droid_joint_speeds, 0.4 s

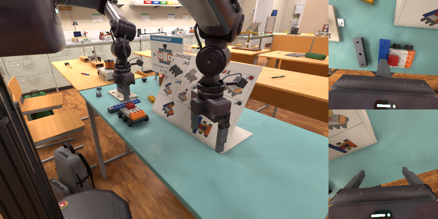R joints 85 58 -106 98 -71 -5 129, 457 -304 112, 0 0 -100, 0 -100 0, 110. L joints 85 36 -115 121 -67 -18 6, 324 120 90, 0 0 -100, 24 -97 0, 0. Torso joints 771. Base. Camera 190 -657 402, 34 83 -44, 92 -39 -2

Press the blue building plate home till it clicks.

[0.00, 0.00, 0.00, 0.00, 0.00, 0.00, 0.00, 0.00, -0.03, 0.00, -0.02, -0.03, 0.03, -0.03, -0.03, 1.00, 0.000, 0.000, 0.000, 0.000]
